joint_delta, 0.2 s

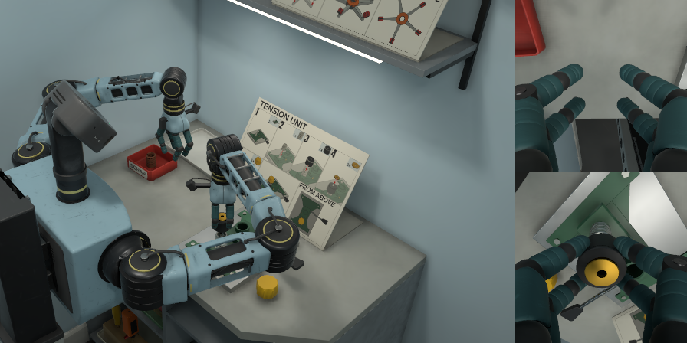R joints 90 24 -81 101 -88 99 -155, 428 -32 921, 0 0 -100, 61 79 0, 20, tips 20 -17 130, 19 19 130, -19 19 130, -19 -18 130. L joints 98 55 -84 97 96 -102 137, 487 262 957, 0 0 -100, 6 -100 0, 32, tips 19 24 131, 19 -24 131, -19 -24 131, -19 25 131. Torso joints 600. Base. Camera -365 -979 1954, 57 59 -58, 75 -66 6

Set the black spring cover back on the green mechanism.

R496501497502495496500485t497525488i509462475m508461473r509537476 L500500500500500500500499t500501500i500499500m500500500r500500500 B500500500
